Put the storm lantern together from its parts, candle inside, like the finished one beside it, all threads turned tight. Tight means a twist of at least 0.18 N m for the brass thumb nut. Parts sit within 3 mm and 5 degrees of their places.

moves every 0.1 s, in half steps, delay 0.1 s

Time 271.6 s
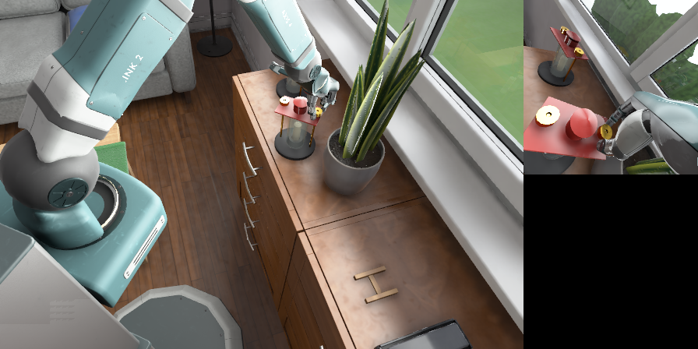C553 R547664421500600499574501567016t512525624i517567626m506545571e485542357

Rt490508500i509492500
Rt498509500i502491499
Rt506511499i496489498
Rt510512498i493488496
Rt510506499i494490497
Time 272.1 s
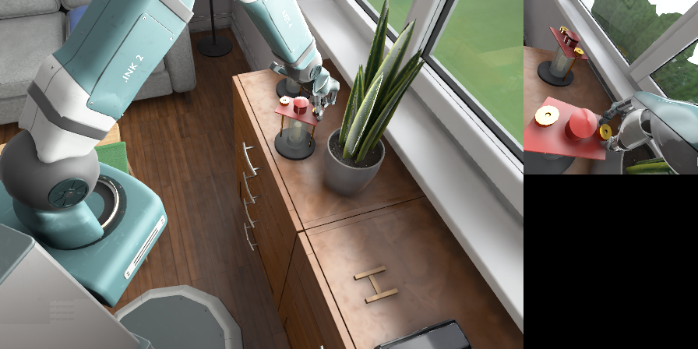C553 R547664421500600499574501567001t501536625i530559626m506545571e485542357

hold
Rt509504499i494491496
Rt510505499
Rt511505498i493492496
Rt513505498i494492496
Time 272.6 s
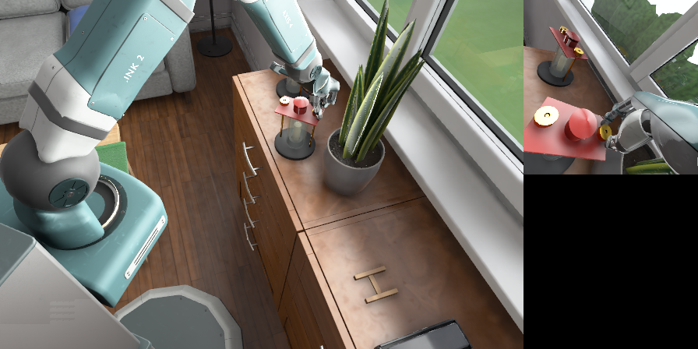C553 R547664421500600499574501567001t503536624i525559625m506545571e485542357

Ri494492497
Rt514508498i496492497
hold
Rt506494501i497506501
Rt505490501i498509501
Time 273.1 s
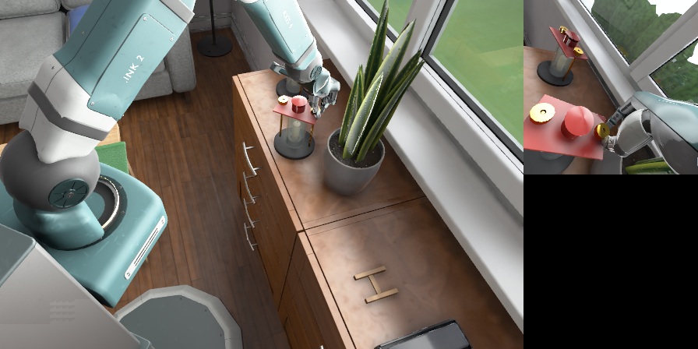C553 R547664420500600499574501567001t509535623i517558624m506545571e485542357

Rt505490501i500510501
Rt500495501i504505501
Rt491501500i510500500
Rt486505500i513495500
Rt487508500i512493500
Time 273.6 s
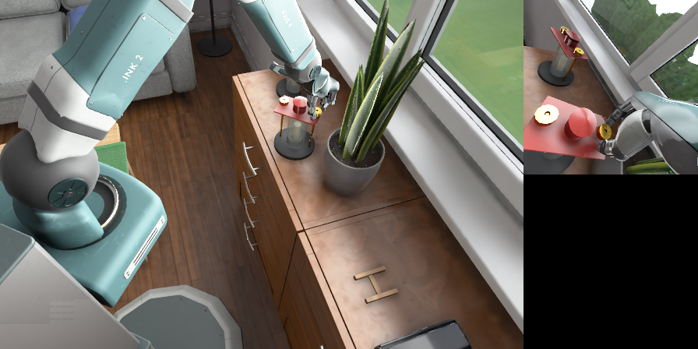C553 R547664421500600499574501567016t510525624i520567626m506545571e485542357

Rt495508500i505492500
Rt504511499i498490498
Rt509512499i493488497
Rt510507500
Rt508504500
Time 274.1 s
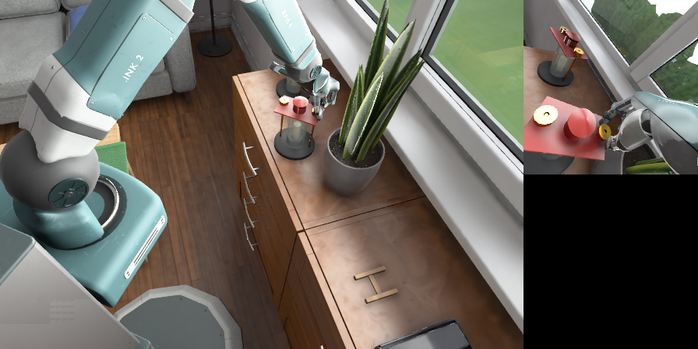C553 R547664421500600499574501567000t503537624i529559625m506545571e485542357

Rt509504499i495491497
Ri494492496
Rt510504498i494492496
Rt511505498i494492496
Rt512505498i494492497
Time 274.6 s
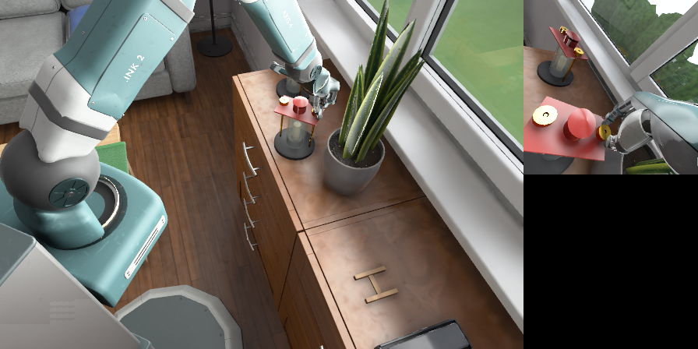C553 R547664421500600499574501567001t504536623i523560625m506545571e485542357

Rt513506498
Rt512507498i497492497
Rt506493502i497505501
Rt505490502i498508501
Rt505489501i499510501
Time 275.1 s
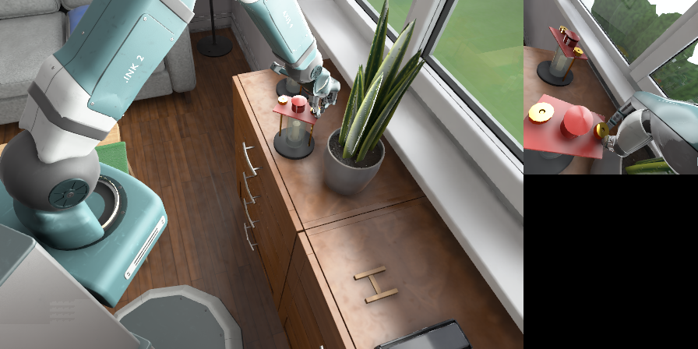C553 R548664420500600499574501567004t510534623i516560625m506545571e485542357

Rt501494500i502506500
Rt493498500i508502500
Rt487503500i512497500
Rt486507500i513493500
Rt492508500i508492500
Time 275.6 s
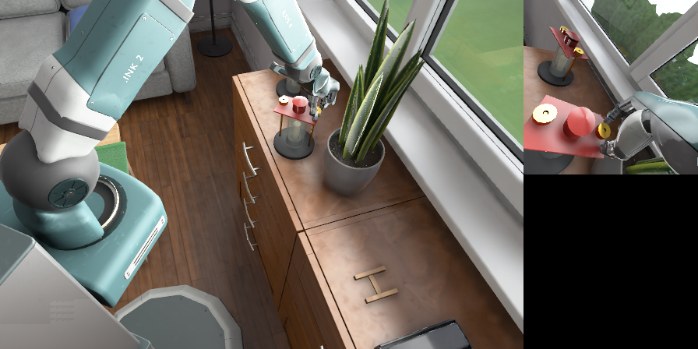C553 R547664421500600499574501567014t505526624i525566625m506545571e485542357

Rt500510500i501491499
Rt507512499i494489497
Rt509512499i492487497
Rt509505500i494490497
hold
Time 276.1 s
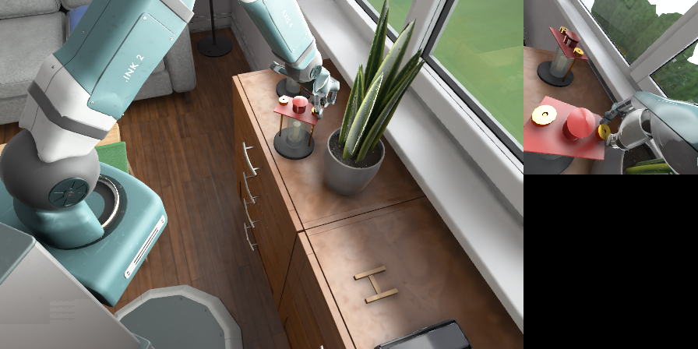C553 R547664421500600499574501567000t504539624i528559626m506545571e485542357

hold
Rt508503499i495491496
hold
Rt509503498i495491496
Ri495491497
Rt509504499
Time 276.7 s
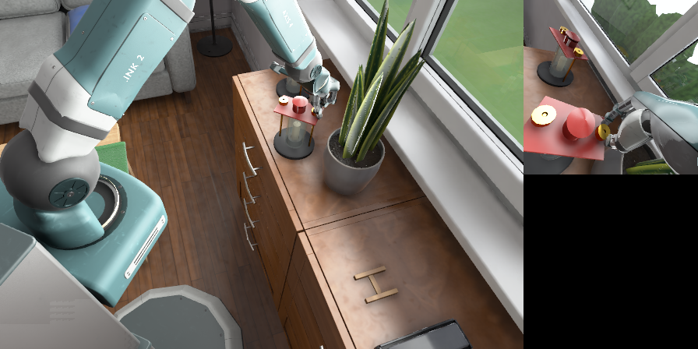C553 R547664421500600499574501567000t505537623i525560625m506545571e485542357

Ri497492497
Rt502494501i500504500
Rt500491501i502507500
Rt499492501i503507501
Rt497496500i504503500
